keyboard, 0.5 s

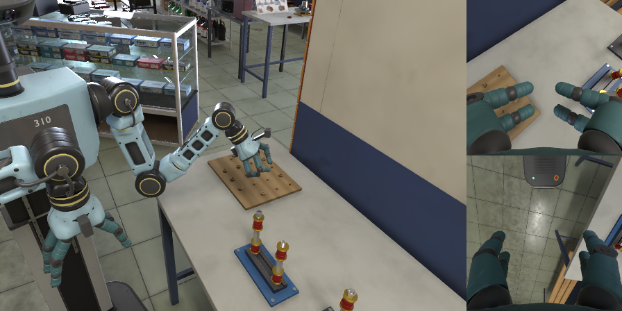R -252 510 407, 0 100 0, 74 0 67, 112, tips 19 -66 131, 19 66 131, -19 66 131, -19 -66 131. L 124 616 814, 61 78 -15, -22 -1 -98, 26, tips 19 21 109, 19 -21 109, -19 -21 109, -19 21 109. Base. Camera 802, 2 57 82, 100 -3 0

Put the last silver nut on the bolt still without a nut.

L> a8 f42 w135 q16 x1
